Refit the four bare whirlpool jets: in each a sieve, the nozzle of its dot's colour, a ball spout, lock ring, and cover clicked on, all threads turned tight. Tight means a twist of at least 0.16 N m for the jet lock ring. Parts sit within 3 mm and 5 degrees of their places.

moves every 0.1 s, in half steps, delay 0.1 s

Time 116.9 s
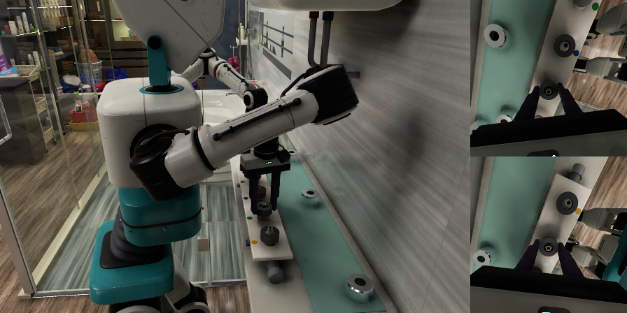C524 R522638458500600500402500479048e541537393 L518637513500600500410500456048e475550571

R502504500500602502500e487476511 L502502502500602500500
R502504500500600502500 L502502502500602500500
R502504500500600500500 L502502502500602500500e500502500
R502504500500602500500 L502502500500602500500
R504504500500602502500 L502502500500602500500
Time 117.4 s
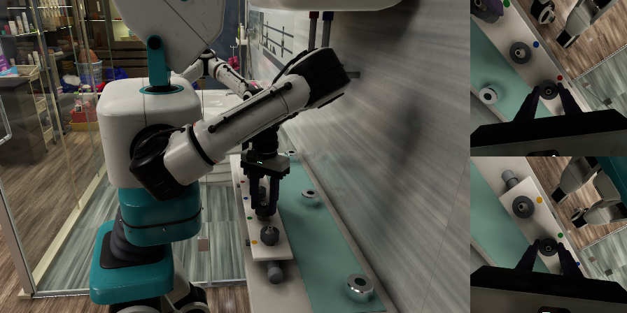C524 R522638458500600500425500566048e537531396 L518638513500600500413500549048e475551572

R504504500500602502500 L502502500500602500500e500504502
R504504500502602500500 L504502500500602500500
R504504500502602500500 L504502500500602500500e500504502
R504504500500602500500 L504502500500602500500
R504504500500602500500e470468523 L504502500500602500500e500502500
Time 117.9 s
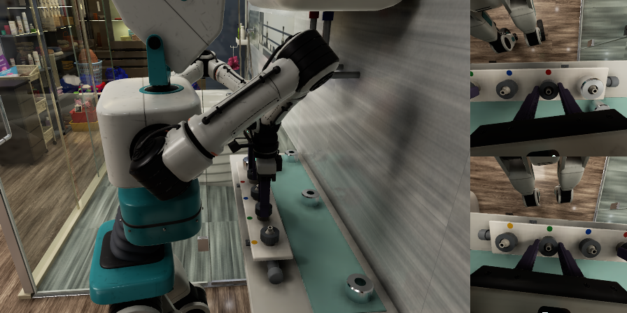C524 R522638458500600500500500600048e533525400 L518638514500600500480500598048e475552572

R504504498500598500500 L504502500500598500500
R504504498500580500500 L504502498500578500500
R504504498500556498510 L504502498500554500510
R504504498500530498509 L504502498500528500509
L504502498500510500500
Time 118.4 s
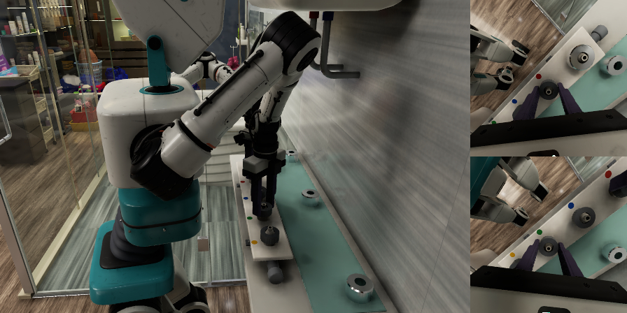C524 R522638458500600500572500570048e526518405 L518638514500600500557500582048e475553572

Le502492498
R500502502500500500500 L498502502
hold
hold
hold
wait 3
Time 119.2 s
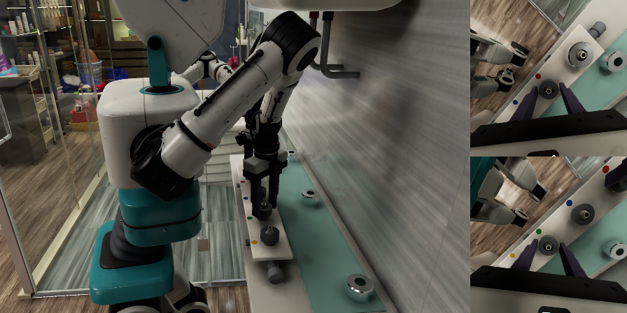C524 R522638458500600500573500568057e526517406 L518638513500600500559500581057e475552572

R498500502
L500502504
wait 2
R500500502
hold
R500500502500494500500 L500502502498492500500
R500500502500456500500 L500502502498454500500
R500500502500416500500 L500500502500414500500
